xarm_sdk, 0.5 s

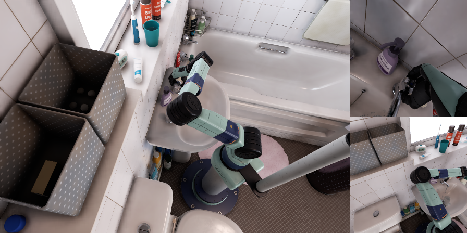R 518 45 877, -1 0 -100, 71 71 0, 39, tips 15 21 124, 22 76 126, 4 74 126, -12 68 121, -28 70 110. Camera -80 515 1880, 38 -30 -88, -54 -84 5
arm.set_servo_cartesian([518.1, 45.4, 877.3, -179.8, -0.3, 135.0])
arm.set_gripper_position(349)
arm.move_thumb(14.7, 20.5, 124.1)
arm.move_index(21.8, 76.2, 125.7)
arm.move_middle(3.7, 73.7, 125.8)
arm.move_ring(-12.4, 68.0, 121.5)
arm.move_little(-28.0, 69.9, 109.5)

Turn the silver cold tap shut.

arm.set_servo_cartesian([519.1, 45.2, 878.2, -179.9, 0.3, 94.1])
arm.set_gripper_position(227)
arm.move_thumb(16.7, 35.9, 121.2)
arm.move_index(20.4, 64.0, 123.6)
arm.move_middle(4.6, 67.2, 124.5)
arm.move_ring(-12.4, 67.9, 121.5)
arm.move_little(-28.0, 69.6, 109.5)
